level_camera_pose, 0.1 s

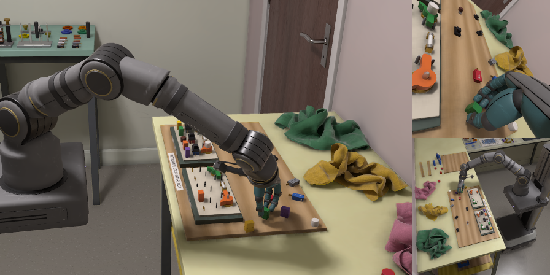R 156 643 1009, 0 100 0, 56 0 83, 20, tips 12 23 105, 18 55 106, 4 56 105. Base. Camera 676, 2 43 90, 100 -4 0
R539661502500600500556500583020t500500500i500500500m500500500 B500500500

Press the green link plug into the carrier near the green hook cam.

R539661502500600500556500583009t500506500i500494500m500495500
